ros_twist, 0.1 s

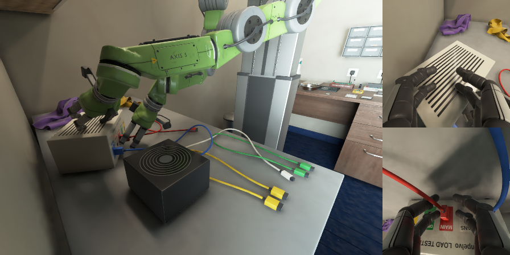R 576 -142 39, 41 -44 -80, 66 75 -8, 24, tips 18 -20 147, 18 20 147, -18 27 148, -18 -20 146. L 671 -159 141, 13 -79 -59, -99 -17 0, 36, tips 18 26 147, 18 -26 147, -18 -28 147, -18 27 147. Base. Camera 786 400 325, -62 -67 -41, -72 69 -2

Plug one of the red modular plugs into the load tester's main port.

right_twist: {linear: {x: -0.047, y: 0.021, z: 0.032}, angular: {x: 0.16, y: 0.07, z: 0.14}}
right_gripper: {position: 0.024}
right_thumb: {thumb_x: 0.000, thumb_y: 0.000, thumb_z: 0.000}
right_index: {index_x: 0.000, index_y: 0.000, index_z: 0.000}
right_middle: {middle_x: 0.000, middle_y: -0.018, middle_z: -0.007}
right_ring: {ring_x: 0.000, ring_y: 0.000, ring_z: 0.000}
left_twist: {linear: {x: 0.000, y: 0.000, z: 0.000}, angular: {x: 0.00, y: 0.00, z: 0.00}}
left_gripper: {position: 0.037}
left_thumb: {thumb_x: 0.000, thumb_y: 0.000, thumb_z: 0.000}
left_index: {index_x: 0.000, index_y: 0.000, index_z: 0.000}
left_middle: {middle_x: 0.000, middle_y: 0.000, middle_z: 0.000}
left_ring: {ring_x: 0.000, ring_y: 0.000, ring_z: 0.000}
cmd_vel: {linear: {x: 0.000, y: 0.000}, angular: {z: 0.00}}
